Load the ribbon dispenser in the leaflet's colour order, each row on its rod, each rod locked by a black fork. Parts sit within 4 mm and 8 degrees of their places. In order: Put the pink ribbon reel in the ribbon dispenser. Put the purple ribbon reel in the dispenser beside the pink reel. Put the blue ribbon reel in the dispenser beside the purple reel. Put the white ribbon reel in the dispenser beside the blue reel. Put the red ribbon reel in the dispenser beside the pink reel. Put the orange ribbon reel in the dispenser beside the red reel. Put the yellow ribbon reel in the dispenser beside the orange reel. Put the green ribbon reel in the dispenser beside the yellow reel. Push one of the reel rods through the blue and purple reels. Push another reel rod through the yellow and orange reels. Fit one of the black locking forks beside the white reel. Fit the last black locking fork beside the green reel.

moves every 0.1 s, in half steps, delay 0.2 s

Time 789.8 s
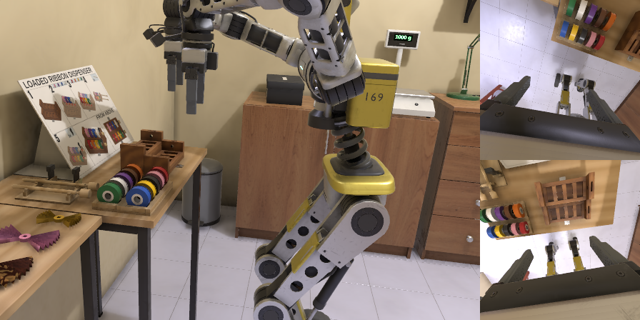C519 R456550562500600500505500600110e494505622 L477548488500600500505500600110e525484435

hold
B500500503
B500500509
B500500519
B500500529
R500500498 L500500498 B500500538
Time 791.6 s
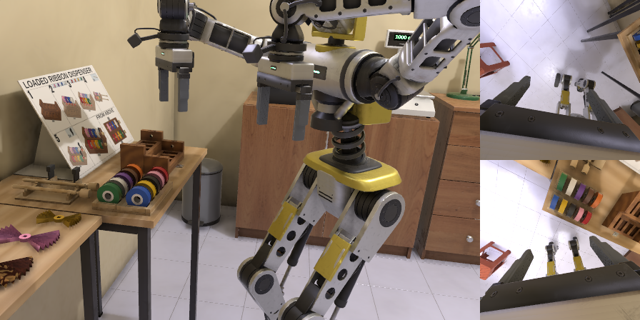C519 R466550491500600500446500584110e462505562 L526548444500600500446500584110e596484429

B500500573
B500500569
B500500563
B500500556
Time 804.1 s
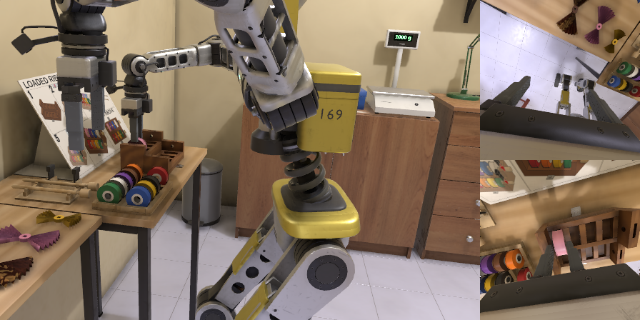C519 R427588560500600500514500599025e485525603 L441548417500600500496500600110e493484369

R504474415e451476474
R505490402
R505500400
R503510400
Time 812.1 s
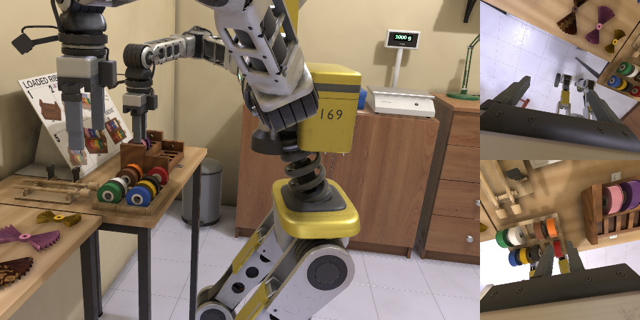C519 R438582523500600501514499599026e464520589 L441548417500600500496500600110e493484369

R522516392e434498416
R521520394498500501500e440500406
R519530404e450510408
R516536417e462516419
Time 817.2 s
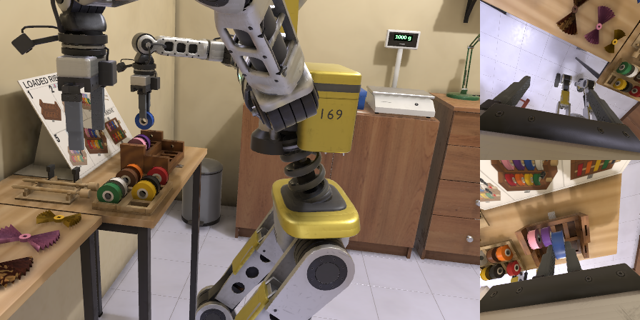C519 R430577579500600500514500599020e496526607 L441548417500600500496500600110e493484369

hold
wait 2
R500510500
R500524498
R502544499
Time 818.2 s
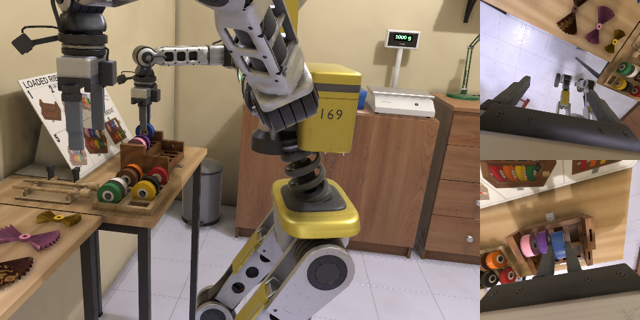C519 R430588578500600500514500599020e496528607 L441548417500600500496500600110e493484369

R498516500
R502510500
R500504500500500500510
R500500500500500500506
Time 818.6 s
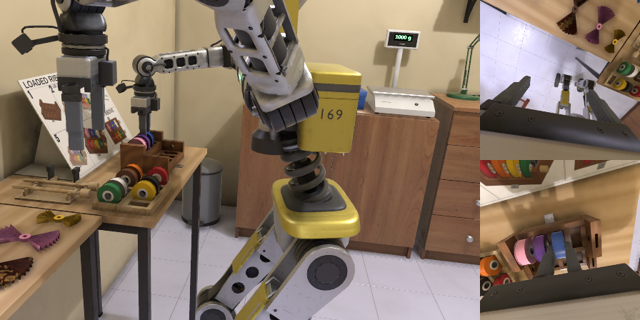C519 R430593578500600500514500599020e496527607 L441548417500600500496500600110e493484369

R500498500
R500486500
R500472498
R500454492
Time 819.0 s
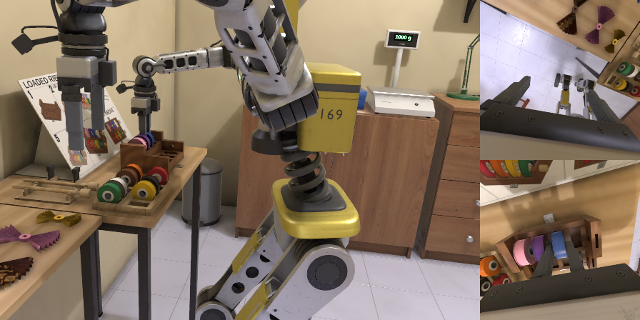C519 R430592578500600500514500599026e496527607 L441548417500600500496500600110e493484369

R499444479
R498448448
R499462418
R497478399
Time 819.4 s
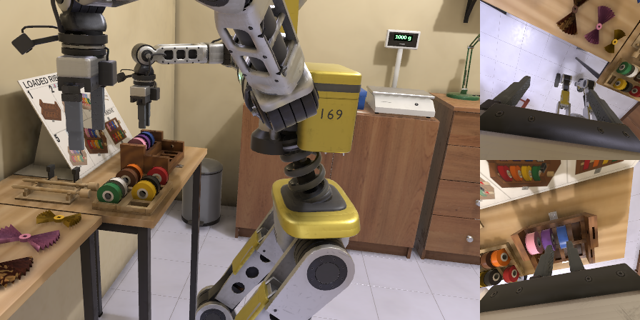C519 R430581573500600500514500599026e494526606 L441548417500600500496500600110e493484369

R498492395
R497502392e433482470
R497506392
R497508392
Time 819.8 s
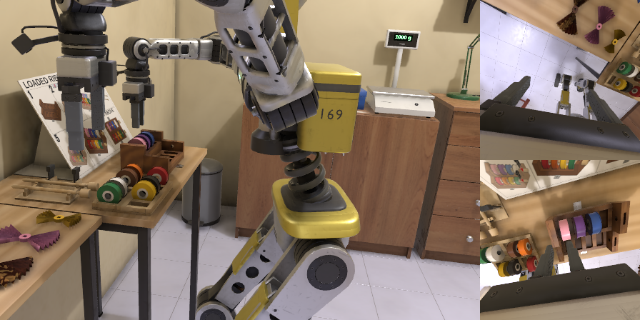C519 R429579551500600500514500599026e481523601 L441548417500600500496500600110e493484369

R499512393
R499516393
R499518393
R498522395e431496426
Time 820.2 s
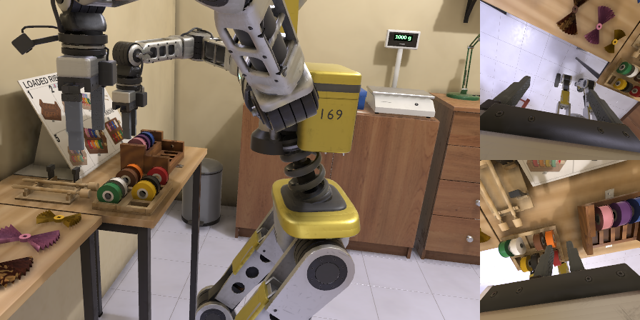C519 R429581527500600500514500599026e465521590 L441548417500600500496500600110e493484369

R496526396
R498532405
R499538419
R500538449
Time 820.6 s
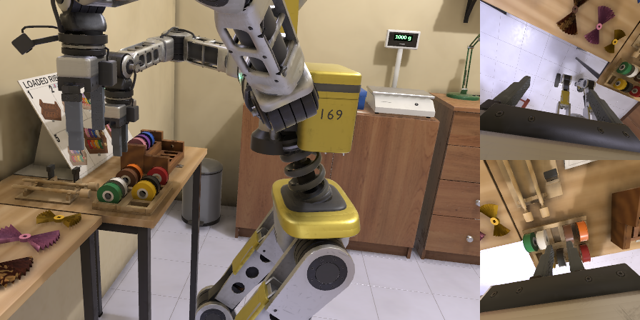C519 R428587505500600500514499599026e451522573 L441548417500600500496500600110e493484369

R500530475
R499518494
hold
hold
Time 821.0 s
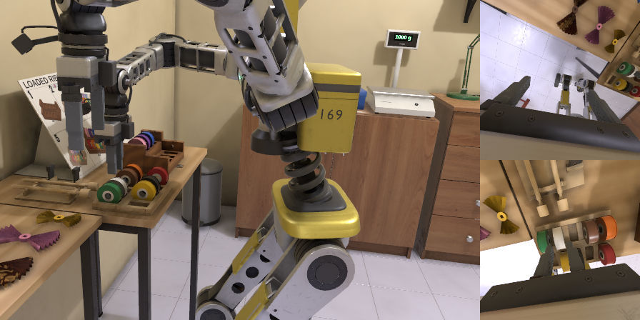C519 R428593498500600500514500599026e447525567 L441548417500600500496500600110e493484369

hold
hold
R498508500
R498518500
R500526500
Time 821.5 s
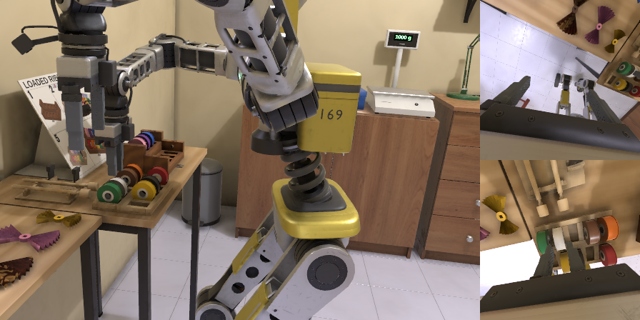C519 R428594498500600500514500599026e447526567 L441548417500600500496500600110e493484369

R502528500
R500522500
R500514500
R500508500
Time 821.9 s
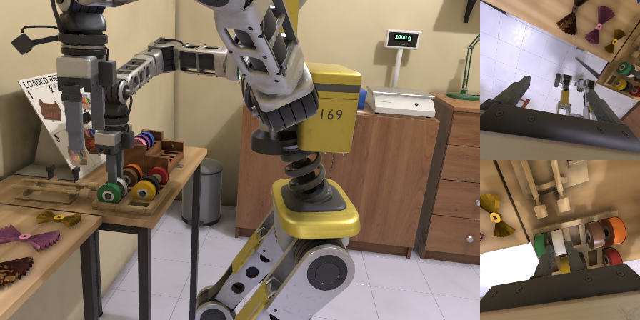C519 R428599498500600500514500599026e447529566 L441548417500600500496500600110e493484369

hold
hold
R500500500500500500474
hold
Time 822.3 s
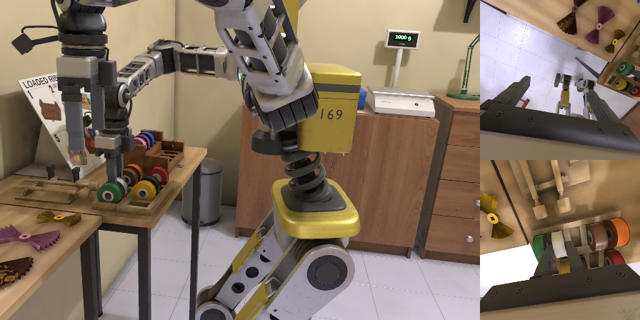C519 R428600498500600500514500599026e447529566 L441548417500600500496500600110e493484369

hold
hold
R500498500
R500484500
R500466502
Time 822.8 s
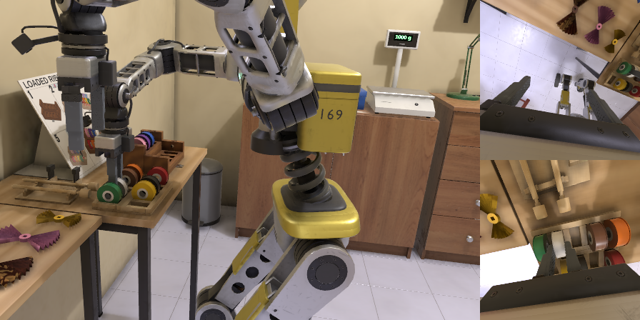C519 R428600498500600500514500599019e447529566 L441548417500600500496500600110e493484369

R500442508
R501424521
R503426548
R502438577
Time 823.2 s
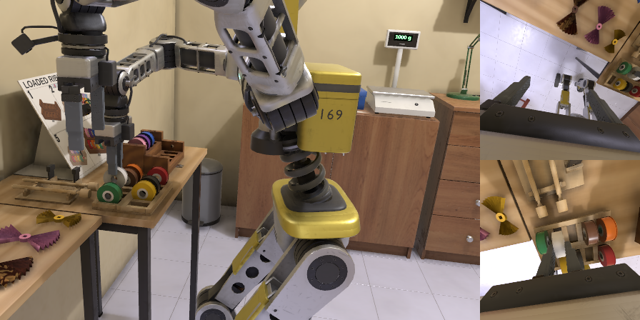C519 R428589500500600500514500599019e448524569 L441548417500600500496500600110e493484369

R503452593e554478575
R504460597e561480572
R503468599
R503472601
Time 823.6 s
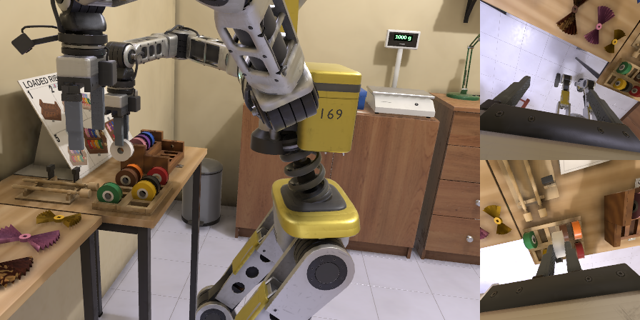C519 R429577519499600499514501599019e459519584 L441548417500600500496500600110e493484369

R502474603
R504476604
R504480604
R504482606
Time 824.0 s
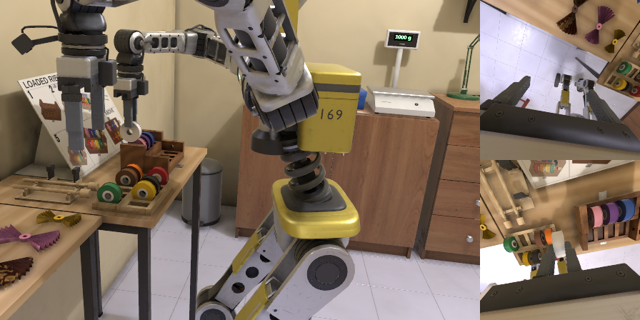C519 R430572541500600499514501599019e475520597 L441548417500600500496500600110e493484369

R502486605
R502490605
R504498606
R504506604
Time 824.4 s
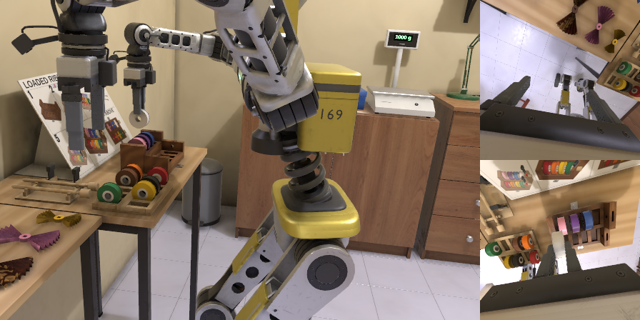C519 R430569563500600499514501599019e489523605 L441548417500600500496500600110e493484369

R504518597
R501528582
R502532554
R500528525
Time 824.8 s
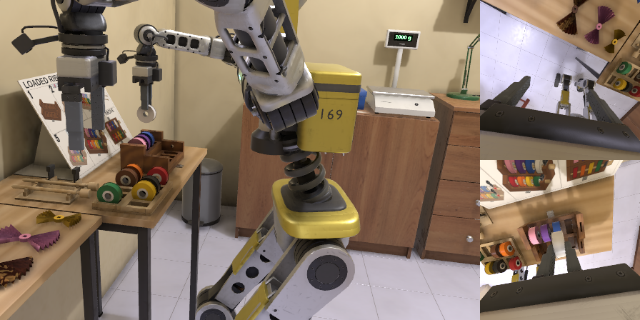C519 R431572584500600499514501599019e499526607 L441548417500600500496500600110e493484369

R500516508
hold
hold
hold
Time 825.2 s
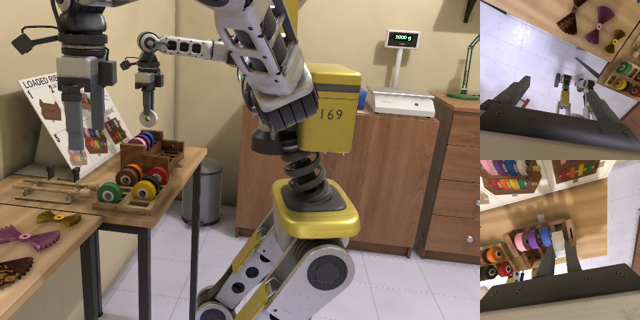C519 R431576587500600500514500599019e500527608 L441548417500600500496500600110e493484369

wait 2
R498512500
R498526500
R500544500
R500556500
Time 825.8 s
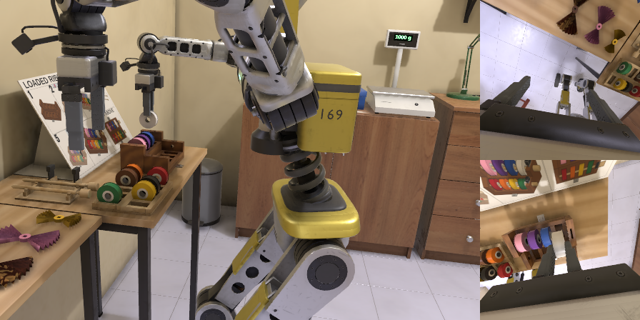C519 R431578587500600500514500599019e500527608 L441548417500600500496500600110e493484369

R500554500
R500542500
R500528500
R500518500
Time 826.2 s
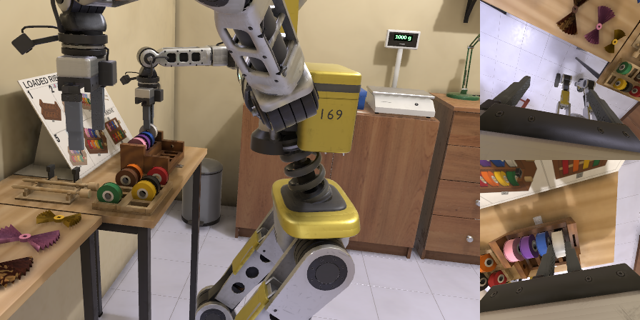C519 R431589587500600500514500599019e500528608 L441548417500600500496500600110e493484369

R500510500
R500504500500500498510
R500500500500500498506
hold
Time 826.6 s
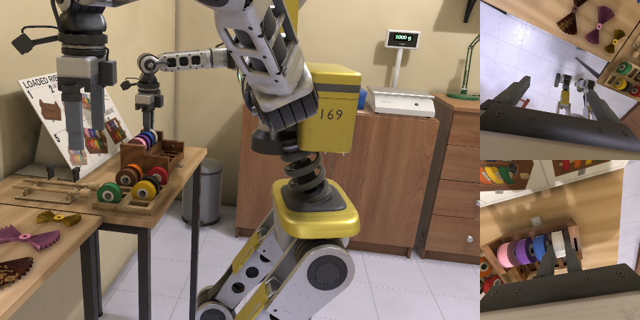C519 R431592587500600500514500599026e500528608 L441548417500600500496500600110e493484369

hold
R500498500
R500486500
R500470498
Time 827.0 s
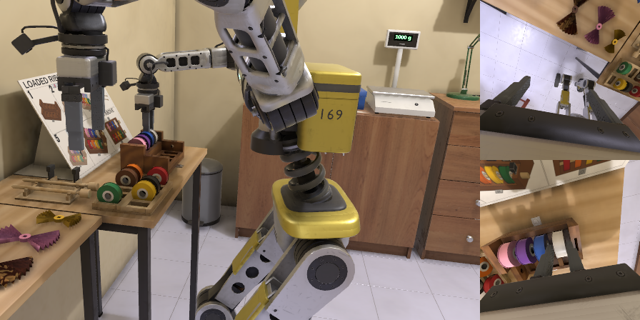C519 R431592587501600500514500599025e499528608 L441548417500600500496500600110e493484369

R506452483
R511442462
R520450435
R525470413500500500500e488488497
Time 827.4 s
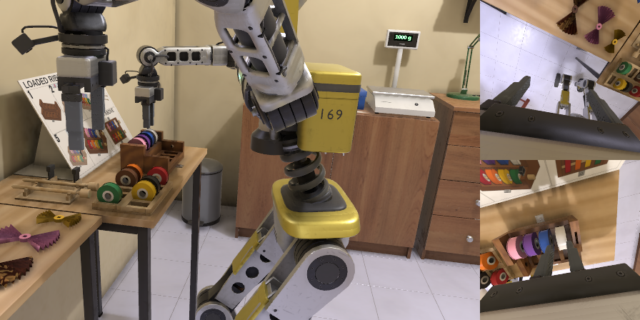C519 R432582583500600500514500599025e500527608 L441548417500600500496500600110e493484369

R527488404e479486495 Le500494500
R527498402
R529504402
R529510402
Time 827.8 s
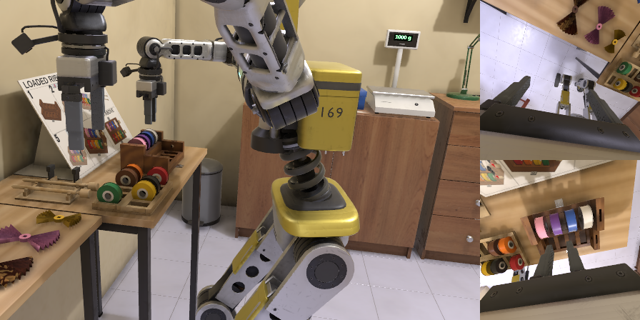C519 R438578564500600501514499599025e495525607 L441549417500600500496500600110e493483369

R529516402
R527520402e438488475
R527526404
R526530408
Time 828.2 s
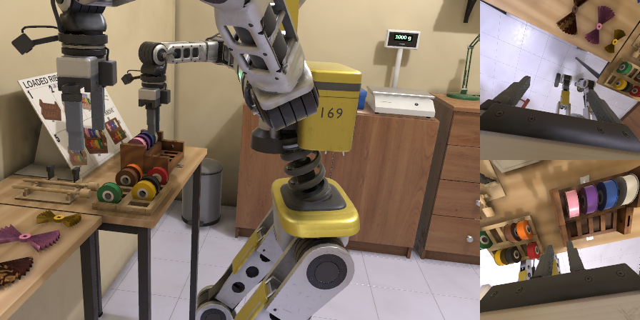C519 R444582543500600501514499599025e484524602 L441548417500600500496500600110e493483369

R526538418
R520542433
R512538458
R505528481
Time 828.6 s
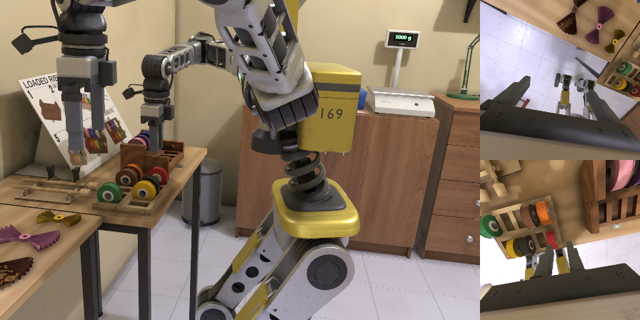C519 R449589525500600501514499599025e469525593 L441548417500600500496500600110e493483369

R501516494
hold
hold
hold
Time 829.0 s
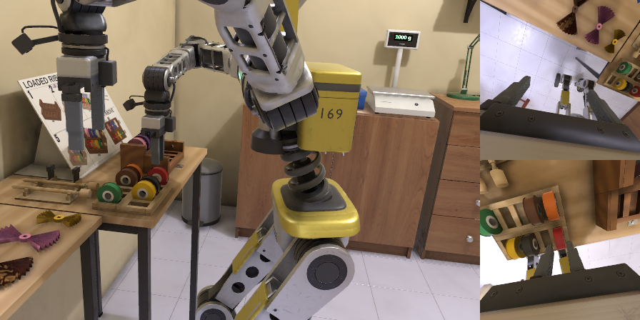C519 R450593522500600500514500599025e466527591 L441548417500600500496500600110e493483369

hold
R500508500
R500518500e500500502
R500526500
R500528500
R500524500
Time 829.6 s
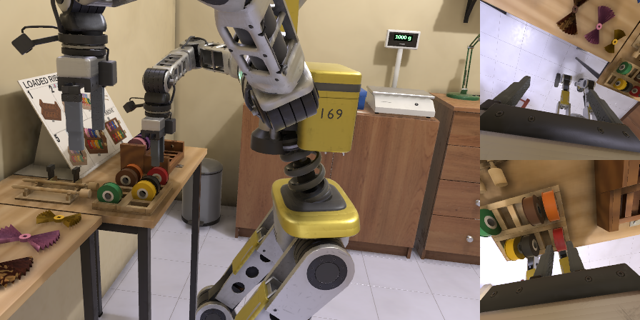C519 R450596522500600500514500599025e466527591 L441548417500600500496500600110e493484369

R500516500
hold
R500502500
R500500500500500500474
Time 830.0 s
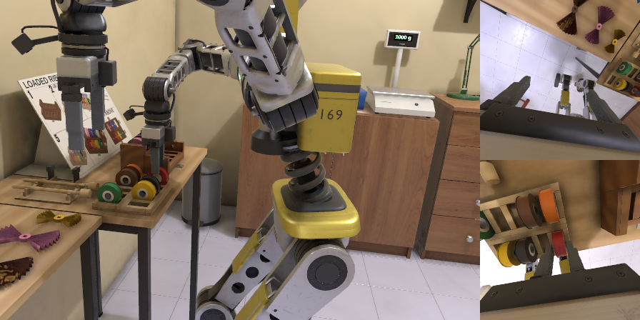C519 R450600522500600500514500599025e465529591 L441548417500600500496500600110e494484369

hold
R500500500
hold
R500498500
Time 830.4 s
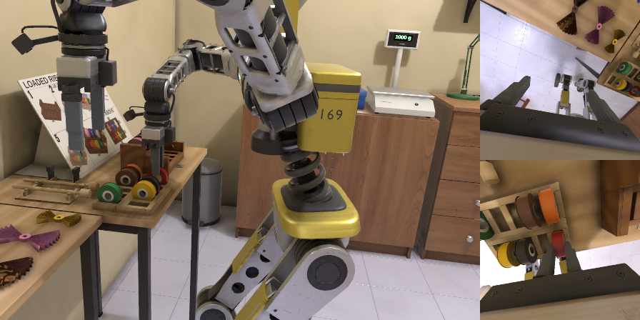C519 R450600522500600500514500599019e465529591 L441548417500600500496500600110e493484369

R500484500
R500466502
R499440512
R497420528
R493420556
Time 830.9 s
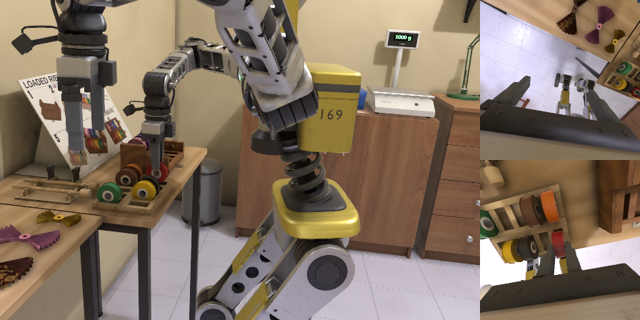C519 R450593523500600500514500599019e467526592 L441548417500600500496500600110e493484369

R489436580500500500500
R487454598
R488472604
R489496600
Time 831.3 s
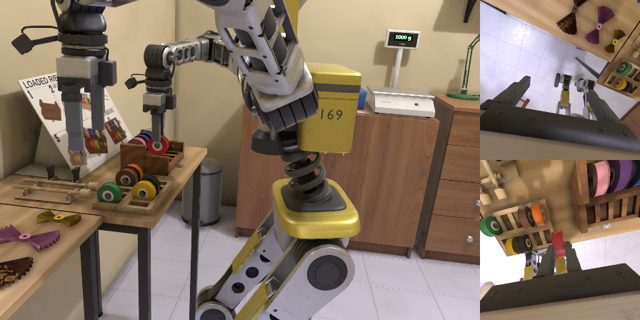C519 R448579539500600499514501599019e483523602 L441548417500600500496500600110e493484369

R489516590
R492528560
R495528530
R498518510
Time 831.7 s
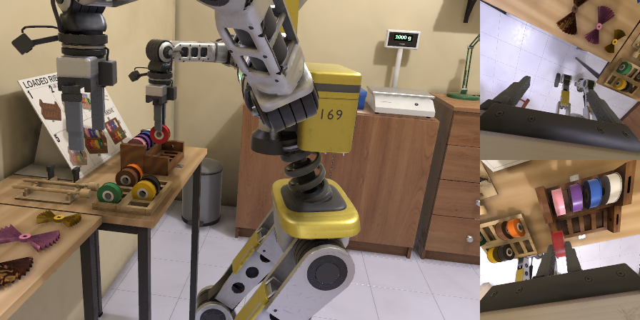C519 R446581557500600499514501599019e497526607 L441548418500600500496500600110e494484369

hold
hold
hold
hold
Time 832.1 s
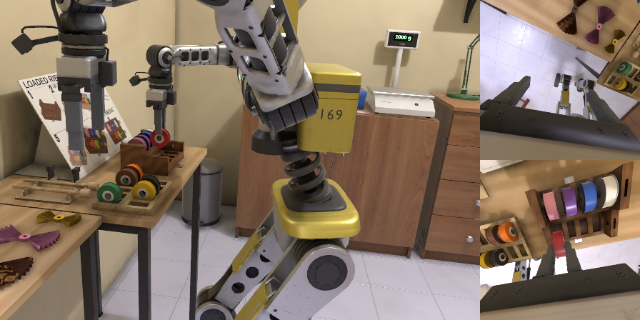C519 R445583558500600500514500599019e498527607 L441548417500600500496500600110e494484369

R500512500
R500526500
R500544500
R500556500
R500554500
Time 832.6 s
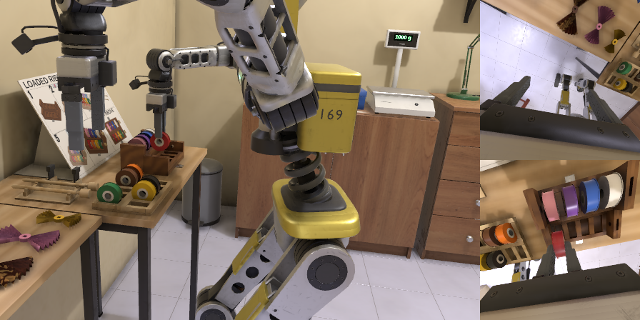C519 R445588558500600500514500599019e498528607 L441548417500600500496500600110e493484369

R500542500
R500528500
R500518500
R500510500
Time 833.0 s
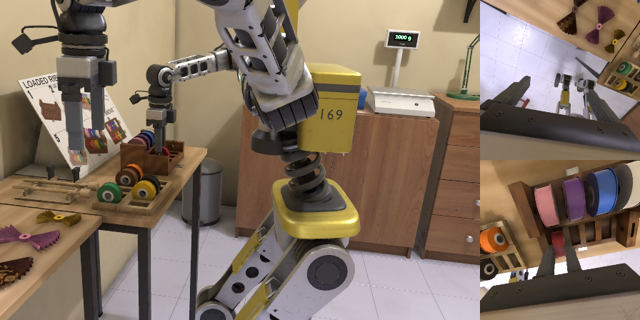C519 R445598558500600500514500599019e497529607 L441548417500600500496500600110e493484369

R500504500500500500510
R500500500500500500506
R499498496
R499486498
